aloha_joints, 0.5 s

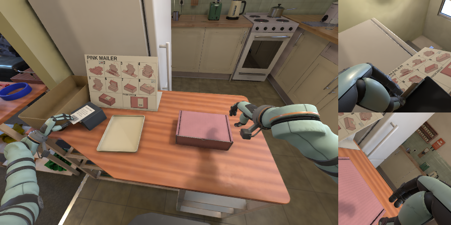R joints 43 52 -23 133 67 -103 79, 491 -173 986, 25 5 -97, 94 22 25, 30, tips 13 18 105, 17 60 105, 3 61 105. L joints 17 38 46 54 146 -92 -67, 481 561 880, 80 -39 -46, -42 20 -89, 0, tips 13 -33 104, 17 -44 105, 4 -44 105. Torso joints 223. Base. Head 9 38. Camera 155 14 1347, 68 12 -73, 15 -99 -2
[0.301, 0.655, 0.809, 0.941, 2.544, -1.599, -1.168, 0.00, 0.013, -0.033, 0.104, 0.017, -0.044, 0.105, 0.004, -0.044, 0.105, 0.749, 0.913, -0.408, 2.316, 1.174, -1.800, 1.379, 0.37, 0.013, 0.018, 0.105, 0.017, 0.060, 0.105, 0.003, 0.061, 0.105, 0.223, 0.000, 0.000, 0.000, 0.149, 0.663]

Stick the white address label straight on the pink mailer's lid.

[0.295, 0.658, 0.808, 0.964, 2.540, -1.587, -1.151, 0.00, 0.014, -0.042, 0.101, 0.017, -0.038, 0.103, 0.004, -0.040, 0.104, 0.750, 0.913, -0.408, 2.316, 1.175, -1.802, 1.380, 0.38, 0.013, 0.018, 0.105, 0.017, 0.061, 0.105, 0.003, 0.062, 0.105, 0.223, 0.000, 0.000, 0.000, 0.149, 0.663]
